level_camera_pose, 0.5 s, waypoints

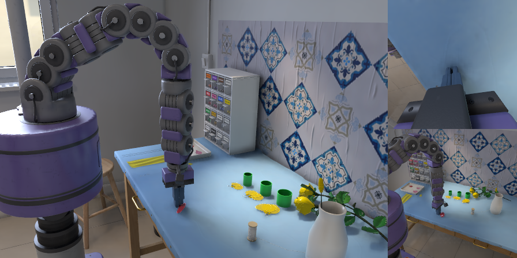R -51 588 975, 1 100 0, 95 -1 30, 5. Base. Camera 601, 0 32 95, 100 0 0
R487647494501600500595499530005 B500500500

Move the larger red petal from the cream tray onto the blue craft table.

R487647494501600500596499529006
